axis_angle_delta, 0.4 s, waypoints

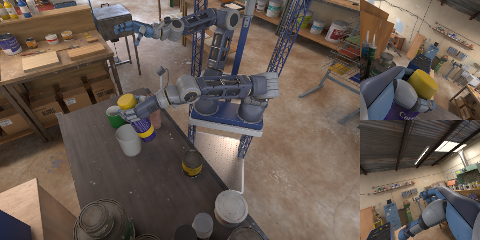R 440 -462 460, 92 -35 -16, -26 -88 39, 81, tips 13 -10 103, 18 89 104, 3 90 105, -11 90 102. L 701 -371 344, -20 -94 -28, -98 17 12, 50, tips 11 -7 104, 17 -70 105, 3 -69 105, -11 -71 102. Camera 1144 -75 803, -67 -16 -73, -24 97 0

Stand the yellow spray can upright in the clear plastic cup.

right position: 0.0 0.0 0.0; rotation: -0.32 -0.95 0.02 0.1
left position: -4.1 -6.5 -1.2; rotation: -0.87 -0.13 -0.48 16.8; gripper: 3.5; thumb: 0.2 -3.5 -0.7; index: 0.0 2.1 -0.3; middle: 0.1 1.3 -0.4; ring: 0.0 0.8 -0.1
